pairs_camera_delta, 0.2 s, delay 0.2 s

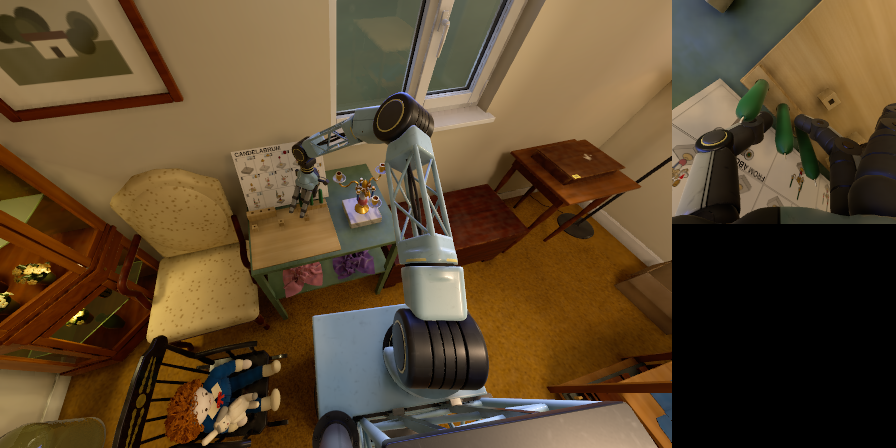R -126 -130 1172, -1 60 80, -46 71 -54, 28, tips 0 -27 176, 30 125 157, 0 25 178, -30 122 160. Base. Head -7 54. Camera 1740, 0 -58 -81

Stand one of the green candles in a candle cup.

position x=+1 y=+3 z=+4 rotation rx=+0.2 ry=-0.1 rz=+0.1 grip=-10 thumb thumb_x=+0 thumb_y=+6 thumb_z=+0 index index_x=+0 index_y=+0 index_z=-1 middle middle_x=+0 middle_y=-6 middle_z=+0 ring ring_x=+0 ring_y=+2 ring_z=-2 | base forward=+0 left=+0 turn_left=+0.0
